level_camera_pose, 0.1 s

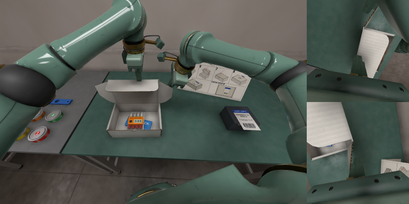R 78 307 379, -23 93 30, 6 -30 95, 0. L -61 256 368, 0 99 10, 1 10 -99, 0. Base. Head -16 48. Camera 503, 0 74 67, 100 0 0
R519577345477593530506470595000 L485564342500599510501510401000 B500500500 E500500

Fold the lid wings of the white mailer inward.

R519577338467590527508474596001 L485566343499600510501510400000 E501500
